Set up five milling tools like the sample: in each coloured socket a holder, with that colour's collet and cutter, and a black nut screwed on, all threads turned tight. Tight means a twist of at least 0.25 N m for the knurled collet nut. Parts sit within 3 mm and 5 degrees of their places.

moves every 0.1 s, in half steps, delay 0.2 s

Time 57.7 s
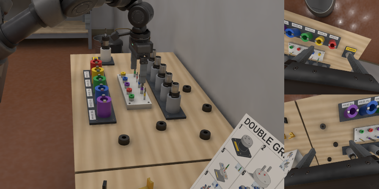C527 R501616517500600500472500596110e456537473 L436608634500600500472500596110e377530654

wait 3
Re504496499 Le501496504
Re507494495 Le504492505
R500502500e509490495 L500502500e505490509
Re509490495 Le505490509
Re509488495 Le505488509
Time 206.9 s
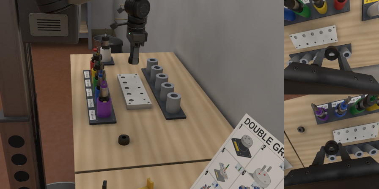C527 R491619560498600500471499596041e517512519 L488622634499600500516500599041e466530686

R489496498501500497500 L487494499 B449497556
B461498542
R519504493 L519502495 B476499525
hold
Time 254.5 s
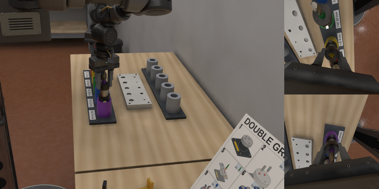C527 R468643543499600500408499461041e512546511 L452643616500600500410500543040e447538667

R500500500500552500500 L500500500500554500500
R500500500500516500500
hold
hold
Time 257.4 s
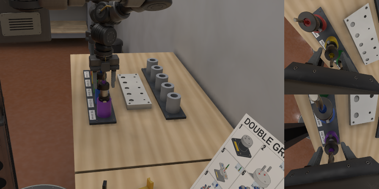C527 R468643543500600500588499547060e511541515 L452643616500600500594500465059e445542669

R498500501500374500500 L498500501500372500500e499504498
R500500500500380500460 L500500500500380500460
R499500498500422500460 L501498497500424500460
R499500498500468500460 L499500498500468500460
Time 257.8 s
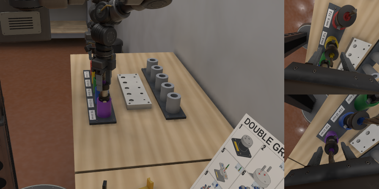C527 R468643544500600501519499598060e511540515 L452643617500600500586500551059e445543669

R500500500500494500460 L500500500500494500460
R500500500500500500490 L500500500500500500490
R500500500500502500490 L500500500500502500490
R500500500500502500490 L500500500500500500490
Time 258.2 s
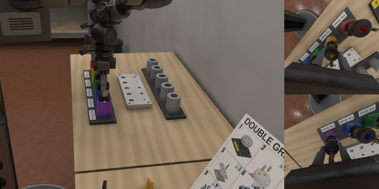C527 R468643543500600501495499600041e511540515 L452643616500600500571500570041e445544669

hold
hold
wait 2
R500500500500550500500e501498502 L500500500500550500500
R500500500500598500500 L500500500501600502500
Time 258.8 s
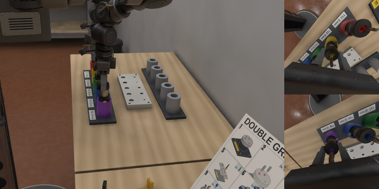C527 R468643543500600501496499600041e511540515 L452643616500600500571500570041e445544669

R500500500500624500500 L500500500501626502500
R500500500500626500500e501506497 L500500500500626500500e503494497
R500500500500626500500 L500500500500626500500
R500500500500628500500 L500500500500628500500
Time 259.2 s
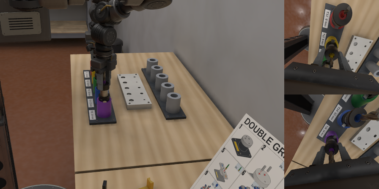C527 R468643543500600500566499575041e511541515 L452643616500600500600500501041e445543669

R500500500500628500500e503504497 L500500500501628502500e507492495
R500500500500628500500 L500500500500628500500
R500500500500628500500 L500500500500628500500
R500500500500628500500e501504497 L500500500500628500500e505492496
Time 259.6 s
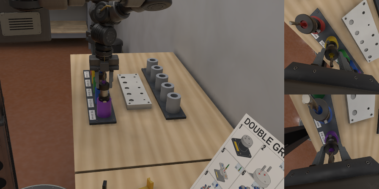C527 R468643543501600500600499495041e511542515 L452643616500600500562500422041e446542668

R500500500500628500500 L500500500502628499500
R500500500500628500500 L500500500502628499500
R500500500500628500500e500506496 L500500500500628500500e506492498
R500500500500628500500 L500500500500628500500
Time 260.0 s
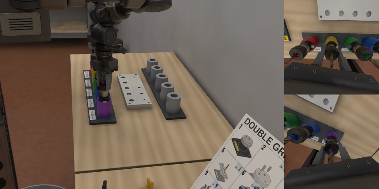C527 R468643543500600499558499419041e511544514 L452643616500600500478500403041e446541668

R500500500500628500500 L500500500500628500500
R500500500500628500500e500506496 L500500500502628499500
R500500500500626500500 L500500500500628500500
R500500500500628500500 L500500500500628500500e505492496
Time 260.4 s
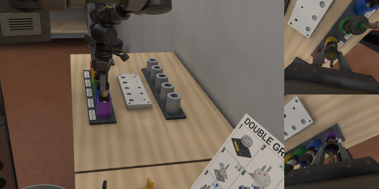C527 R468643543500600499473499404041e511545513 L452643616500600500410500456041e447540667

R500500500500628500500 L500500500500628500500
R500500500500630500500e499502498 L500500500500628500500
R499502498498630501500 L500500500500630500500
R499502498498624501500 L500500500500624500500
